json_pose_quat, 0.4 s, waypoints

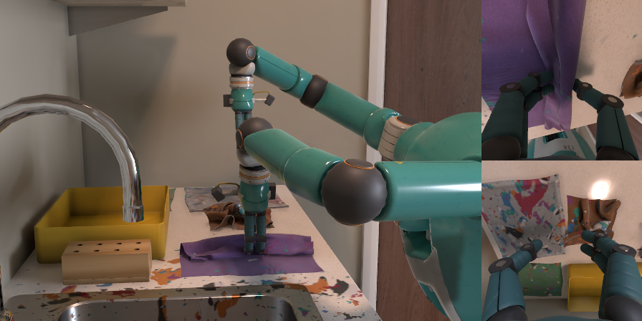R 472 -328 168, -1 0 -100, -1 100 0, 59, tips 0 -39 146, 12 37 147, -12 38 147. L 490 11 26, 0 -26 -96, -2 -96 26, 23, tips 0 20 144, 12 -20 146, -12 -19 146. Base. Camera 637 1159 412, -11 -98 -18, -99 11 -1
{"right": {"position": [0.472, -0.328, 0.168], "rotation": [0.004, 0.003, -1.000, -0.002], "gripper": 0.059, "thumb": [0.000, -0.039, 0.146], "index": [0.012, 0.037, 0.147], "middle": [-0.012, 0.038, 0.147]}, "left": {"position": [0.490, 0.011, 0.026], "rotation": [0.133, 0.991, -0.011, 0.000], "gripper": 0.023, "thumb": [0.000, 0.020, 0.144], "index": [0.012, -0.020, 0.146], "middle": [-0.012, -0.019, 0.146]}, "base": [0.000, 0.000, 0.000]}

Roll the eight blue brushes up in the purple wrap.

{"right": {"gripper": 0.060}, "left": {"position": [0.490, 0.001, 0.029], "rotation": [0.209, 0.978, -0.011, 0.001], "gripper": 0.018, "thumb": [0.000, 0.018, 0.144], "index": [0.012, -0.018, 0.146], "middle": [-0.012, -0.016, 0.146]}}
